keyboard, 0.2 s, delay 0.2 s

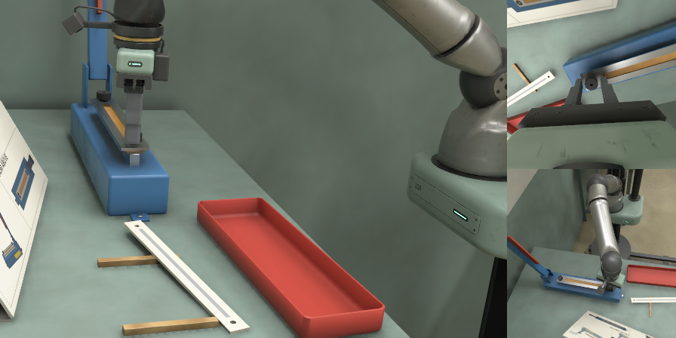R -141 314 1093, 0 100 0, -10 0 99, 34. Camera 422, 3 31 95, 100 -9 0

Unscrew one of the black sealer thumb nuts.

> e11 x1
